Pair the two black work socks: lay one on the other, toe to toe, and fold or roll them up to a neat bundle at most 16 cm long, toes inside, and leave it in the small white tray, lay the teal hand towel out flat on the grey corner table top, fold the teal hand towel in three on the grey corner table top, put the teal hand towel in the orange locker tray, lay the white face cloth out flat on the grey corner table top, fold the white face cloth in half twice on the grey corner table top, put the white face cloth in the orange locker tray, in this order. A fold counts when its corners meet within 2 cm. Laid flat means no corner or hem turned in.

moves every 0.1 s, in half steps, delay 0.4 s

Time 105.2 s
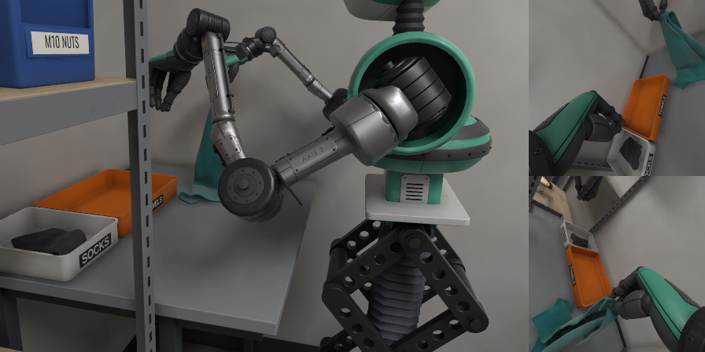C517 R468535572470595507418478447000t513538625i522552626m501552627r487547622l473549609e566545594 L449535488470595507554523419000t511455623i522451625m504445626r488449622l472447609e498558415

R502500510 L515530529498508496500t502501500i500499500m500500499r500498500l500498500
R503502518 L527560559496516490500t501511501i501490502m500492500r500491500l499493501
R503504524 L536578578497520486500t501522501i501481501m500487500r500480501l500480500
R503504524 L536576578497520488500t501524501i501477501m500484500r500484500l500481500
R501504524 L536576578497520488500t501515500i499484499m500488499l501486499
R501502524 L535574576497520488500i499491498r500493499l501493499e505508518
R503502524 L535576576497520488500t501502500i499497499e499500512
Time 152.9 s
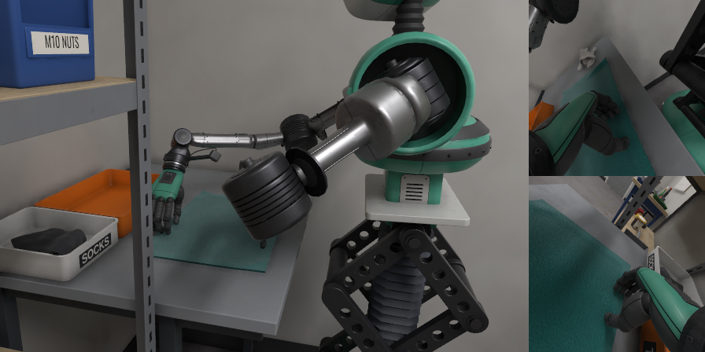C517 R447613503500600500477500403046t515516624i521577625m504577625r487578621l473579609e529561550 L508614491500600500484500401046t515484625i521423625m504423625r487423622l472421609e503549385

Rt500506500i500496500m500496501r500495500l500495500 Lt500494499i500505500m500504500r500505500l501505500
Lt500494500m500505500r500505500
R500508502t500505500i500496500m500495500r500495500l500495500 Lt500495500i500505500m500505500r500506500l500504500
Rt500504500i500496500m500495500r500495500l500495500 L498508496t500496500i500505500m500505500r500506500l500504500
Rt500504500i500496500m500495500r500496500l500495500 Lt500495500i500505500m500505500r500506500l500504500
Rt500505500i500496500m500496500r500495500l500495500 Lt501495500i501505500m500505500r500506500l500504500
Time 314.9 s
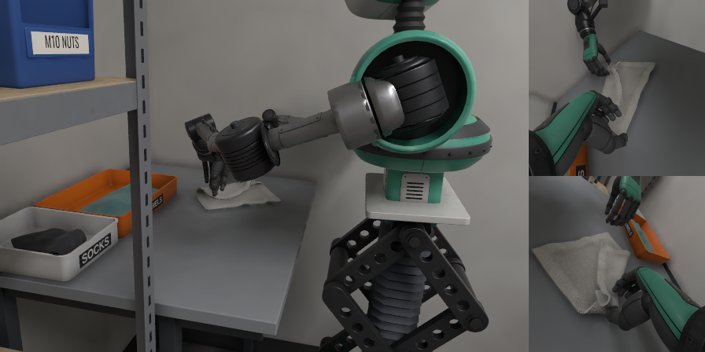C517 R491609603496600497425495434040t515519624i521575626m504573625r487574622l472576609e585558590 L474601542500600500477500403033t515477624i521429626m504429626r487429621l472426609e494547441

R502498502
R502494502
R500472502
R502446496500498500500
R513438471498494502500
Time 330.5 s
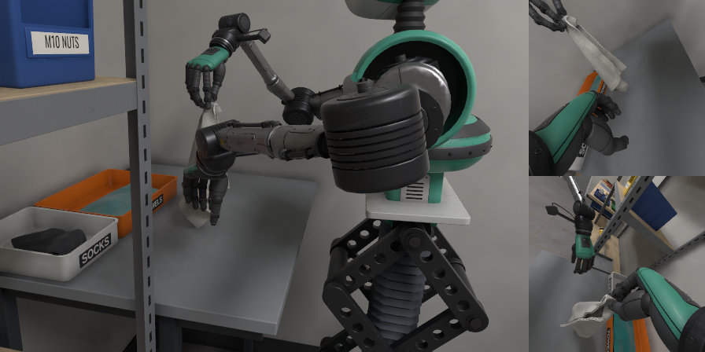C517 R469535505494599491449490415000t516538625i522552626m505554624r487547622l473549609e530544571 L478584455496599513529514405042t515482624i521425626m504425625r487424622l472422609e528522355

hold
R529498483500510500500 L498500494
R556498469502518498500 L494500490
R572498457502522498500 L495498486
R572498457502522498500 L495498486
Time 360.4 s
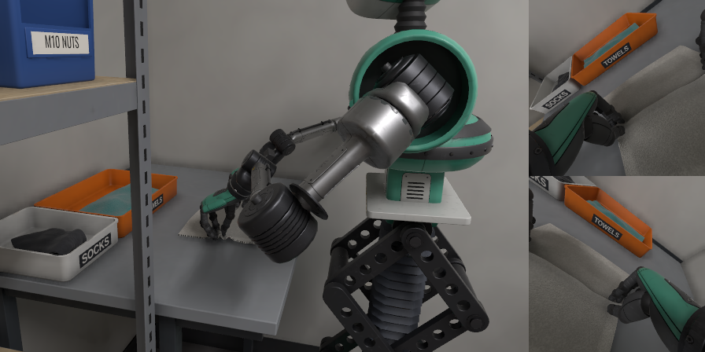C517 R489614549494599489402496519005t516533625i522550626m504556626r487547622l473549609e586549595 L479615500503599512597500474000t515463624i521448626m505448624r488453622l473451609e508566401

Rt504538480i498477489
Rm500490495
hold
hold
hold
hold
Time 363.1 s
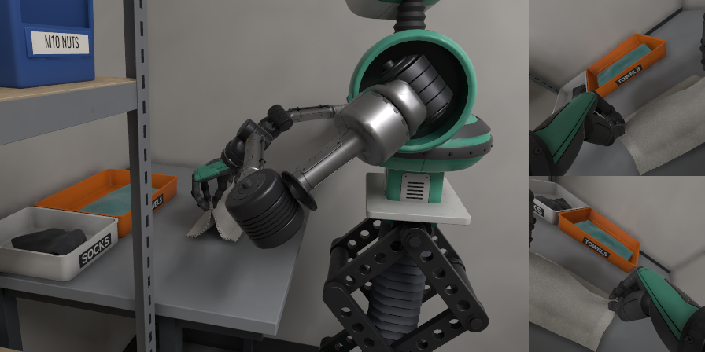C517 R481591550485598491403487519000t517538624i522552626m503550624r487547622l473549609e583544597 L469592501493599514596510474000t515463624i521448626m504448624r488453622l473451609e502559402

R411496518505500522500 L409496518507500522500e491496516
R443522511503500516500 L441522513505500516500
R484536503501500512500 L484534503504500510500
R532538493 L532536493502500506500
R563530487 L563530485
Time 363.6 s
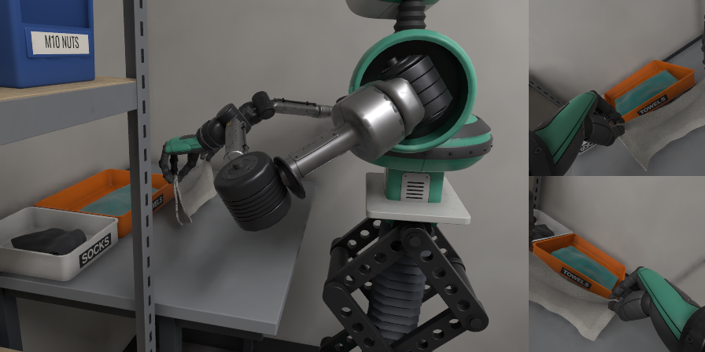C517 R461579553468594494407469518000t517538624i522553626m503550624r487547622l473549609e574548594 L449581504474595519592530475000t515462624i521448626m504448624r488453622l473451609e498554403

R577526484 L577526484
R579530484 L579530482e525518475
R579534484 L579536482e525518475
R579540484 L579540484e527520477
R577544482 L577546484e529524481
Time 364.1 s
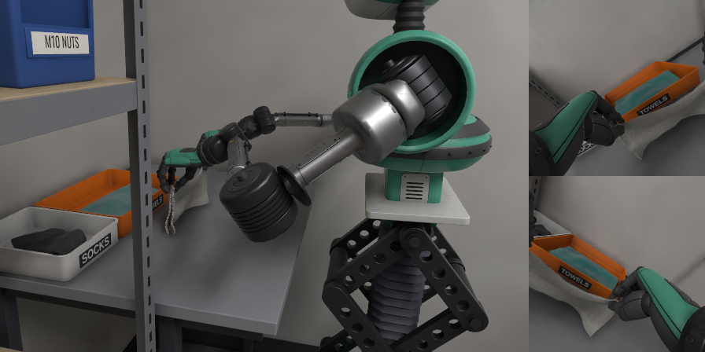C517 R463587553461592495409462517000t517538624i522553626m503550624r487547622l473549609e577553593 L451588503467592521590537476000t515462624i521448626m504448624r488453622l473451609e501558402

R575548483500500498500 L575548483498500498500e529522483
R569554485500500494500 L569554485498500494500
R561558487500500492500e522490501 L561558487498500492500
R553556488498500492500e514492501 L551554488498500492500
R547548490498500492500e514496499 L545546490496502492500
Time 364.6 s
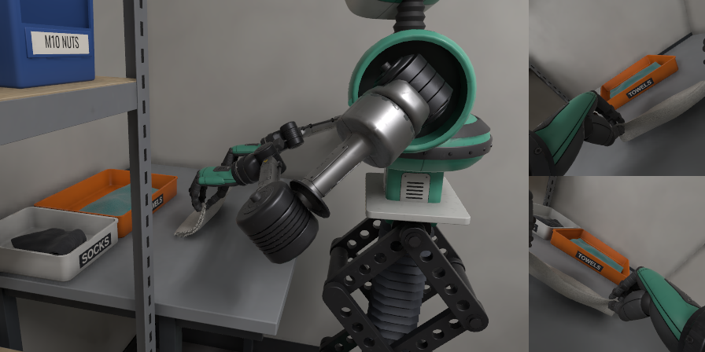C517 R483596548461592495409462517000t517538624i522553626m503550624r487547622l473549609e591547596 L471598499467592521590537476000t515462624i521448626m504448624r488453622l473451609e508563396

R545532490e514492501 L545530490
R545518490500500496500 L547518490
R547508490 L547510488
R545504490 L545506490
R528502491 L528502493
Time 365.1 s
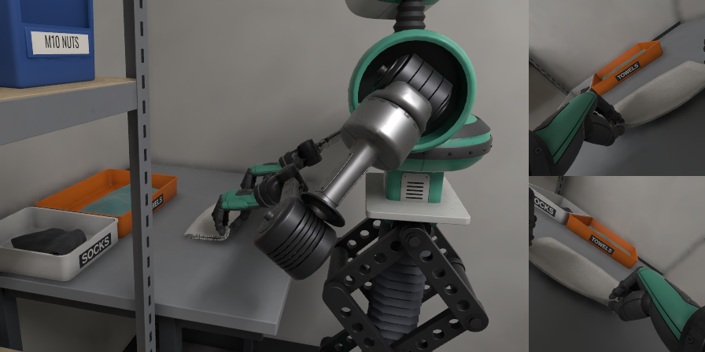C517 R498610544467594494407468518000t517538624i522553626m503550624r487547622l473549609e598544596 L487611495474594520592531475000t515462624i521448626m504448624r488453622l473451609e515568393

hold
hold
hold
hold
R502500500t503537481 L502500500t505464481i498524488
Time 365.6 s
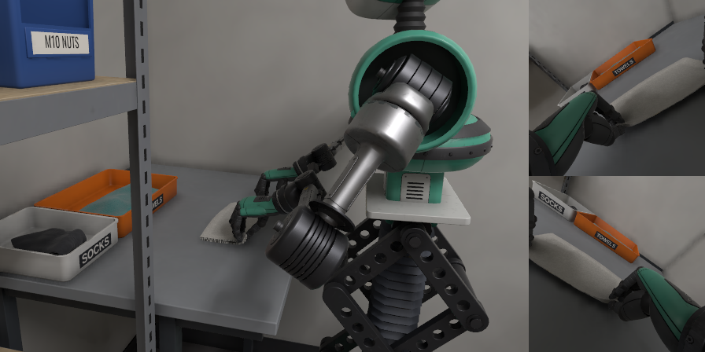C517 R507611542467594495407469518000t517538624i522553626m503550624r487547622l473549609e600540597 L495612493474594520592531475000t515462624i521448626m504448624r488453622l473451609e519571392

Rt502525488i498486493m501499498r499506501l498506501 Lt503475489i499515494m500502498r499494501l498494501
R504500500t499503497i499506500m501511501r500513501l498513501 L504500500t501498498i500496499m500490501r499484501l498485501
R504500500t498486500i500516499m501518501r499521500l500523500 L504500498t500514500i499485500m500487500r500477500l499479500
R504500500t498482501i500517499r500515499 L504500498t500517501i499481499m500482501l501485499
Rt499483501i500514499m500512500r501508499 L504500498t500517501i499484499m500488501r501491499
R504500498t500493500i500505500m500505500r501505500l501504499 Lt500506500i500494499m500494500r500497499l501495499
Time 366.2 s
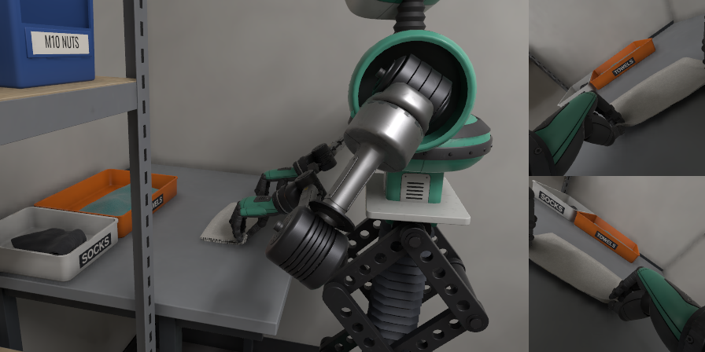C517 R507612542468594494407469518000t517539624i521554626m504552624r487551622l471552610e600539597 L495613493474595520592531475000t515462624i522447626m504447624r487450622l471447610e519571392

Rt500499500 L504500500m500499500
R504498498i500499500r500503500 Lt500499500r500499500
R504496500i500499500 L504496498500498498500
R504480504498500492500 L504480496498498492500e490492500
R500464510497498486500 L504464492497502486500
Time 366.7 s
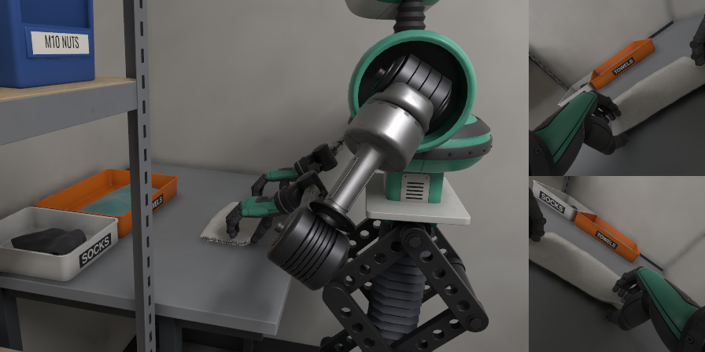C517 R508612542468594494407469518035t515521624i521573625m504571625r488570622l472573609e600539597 L496613493474595520592531475036t515479624i521428625m504428625r487429621l472428609e519571392

R491456516499490484500 L496458490493512486500
R485462521501478486500 L490464490493522488500
R477470527504468490500 L484468489492532492500
R471476531504464492500 L480474489492536496500
R468480533504462494500 L478478489494538498500
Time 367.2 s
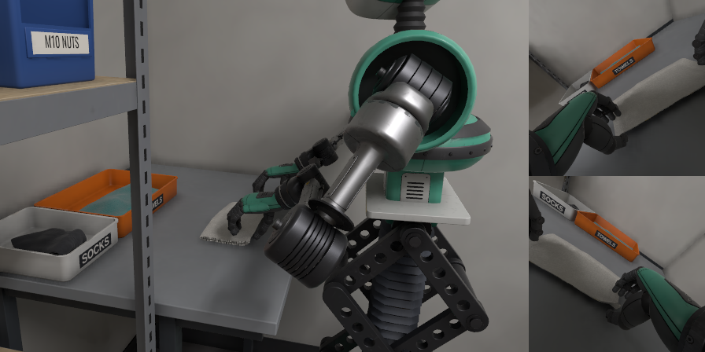C517 R509608543472596493405474518034t515522624i521571625m504571625r488572622l473574609e599533599 L498609492479596519593526475035t515478624i521428625m504428625r487428622l472426609e518569391

R468480535506460494500 L478480491494540498500
R468480535506460494500e484466501 L478480489494540498500e484442463
R470480535504462496500e460444500 L478480489494540498500
R473484531504462498500 L478484489494540498500
R475488523506460500500 L480490489494540500500
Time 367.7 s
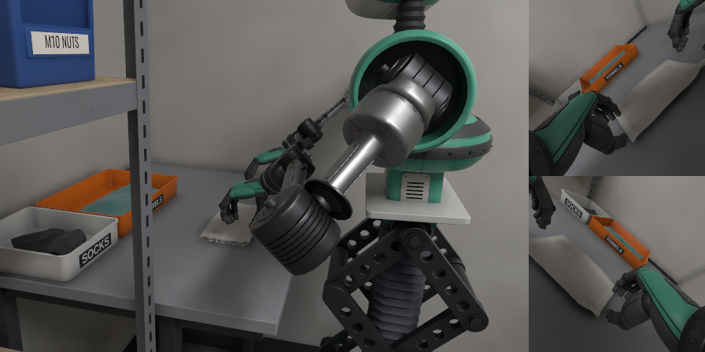C517 R503601550484598491402483488034t515522624i521571625m504571625r488572622l473574609e594516602 L494601489490598516583517446035t515478624i521428625m504428625r487428622l472426609e512556381

R479492515506460500500 L485494487496540500500
R481494513504460500500 L487496487496540502500
R485494513504460500500 L488496489496540502500
R487496515504460498500 L488496491496540502500
R489498518504460498500e444484465 L488498491496540500500
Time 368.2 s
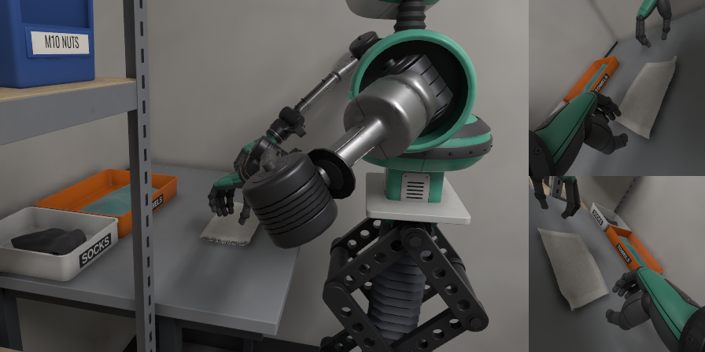C517 R496597558489599491412487454034t515522624i521571625m504571625r488572622l473574609e573491597 L489598486495599513559513420035t515478624i521428625m504428625r487428622l472426609e510544374

R489500516504462498500e465502484 L488496491496536502500
R493500512504476500500 L492498494498524502500
hold
hold
L502498500
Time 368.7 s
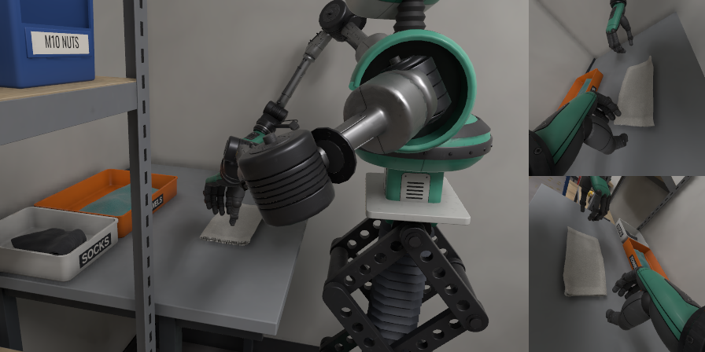C517 R493596561492599492431489429034t515522624i521571625m504571625r488572622l473574609e555481587 L486597484498599511531511405035t515478624i521428625m504428625r487428622l472426609e508538373

hold
hold
L500500500
hold
R500498500
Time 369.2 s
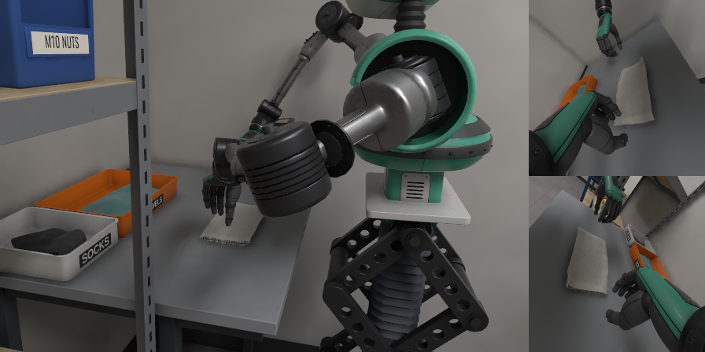C517 R492596562493599492439490421034t515522624i521571625m504571625r488572622l473574609e553482586 L485597483498599510520510403035t515478624i521428625m504428625r487428622l472426609e507536373

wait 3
R498500502
R496498508502502502500
R491496518504504508500
R487492529507508512500
R484490543511512517500
R481488555515516521500e549512526
R483488565519520523500e559516529
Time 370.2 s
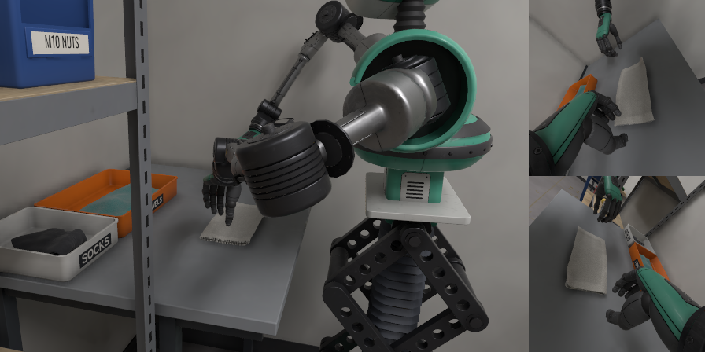C517 R491596563493599493439490422034t515522624i521571625m504571625r488572622l473574609e553482586 L485597483498599510521510403035t515478624i521428625m504428625r487428622l472426609e507536373

R485488571523522523500e567524531
R491490576523524521500e575534533
R499496574523524517500e579544534
R505502570523524513500e581558532
R509508560524524507500e577570528
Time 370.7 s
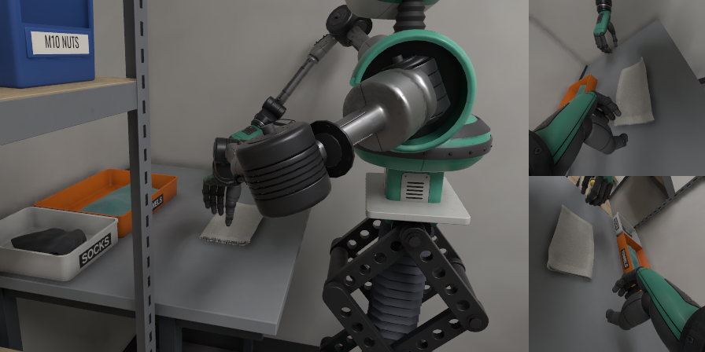C517 R487594575478597505432488428034t515522624i521571625m504571625r488572622l473574609e564484592 L485597483498599510521510403035t515478624i521428625m504428625r487428622l472426609e507536373

R512516551520524501500e575586523
R512520539514522493500e565598517
R511522527509518486500e554608508
R505522514503516482500
R500520502497512480500e520620493
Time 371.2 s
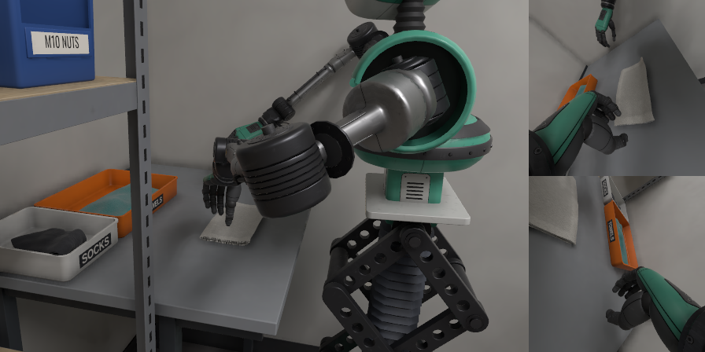C517 R486593594468590530419491441034t515522624i521571625m504571625r488572622l473574609e583496600 L485597483498599510521510403035t515478624i521428625m504428625r487428622l472426609e507536373

R495520486489508475500e503618486
R486512463483500475500e479610481
R485510443477490475500e463604476
R479496427475480477500e451594470
R478486411473472479500e440586465
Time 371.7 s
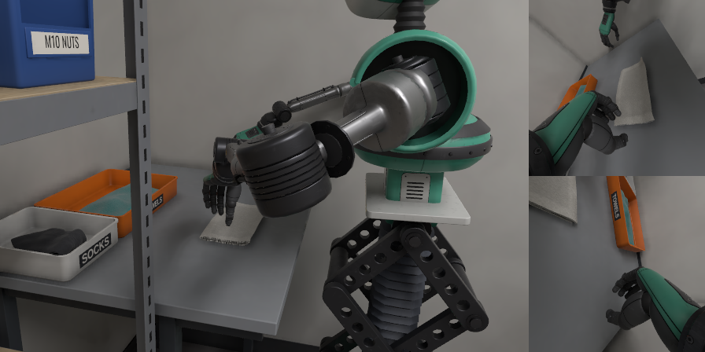C517 R488598601486591538411506455034t515522624i521571625m504571625r488572622l473574609e594529600 L485597483498599510521510403035t515478624i521428625m504428625r487428622l472426609e507536373

R476476403473466481500e432572463
R479470401475460485500e428560463
R480460407476458489500e428546463
R486458413480458491500e432536463
R490458423482462493500e438526465
